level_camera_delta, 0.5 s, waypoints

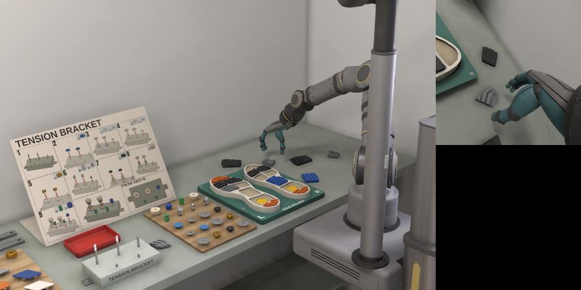R 158 798 1944, 0 100 0, -81 0 59, 57, tips 12 4 105, 18 74 106, 4 74 105. Base. Camera 844, -1 37 93, 100 4 0

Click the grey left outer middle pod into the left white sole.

R485534489500499500501t500500500i500500500m500500500 B500500500
